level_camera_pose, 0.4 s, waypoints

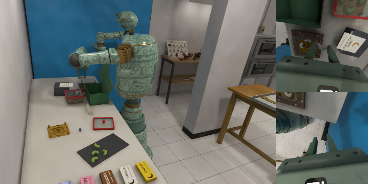R -331 496 1874, -1 100 0, -79 0 62, 31. L -417 578 1521, 0 100 0, -94 0 -34, 38. Base. Camera 715, 4 40 91, 99 -10 0
R417624719499600500421500562031 L396645630500600500406500466038 B500500500

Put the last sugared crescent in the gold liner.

L399645655500600501406500466036
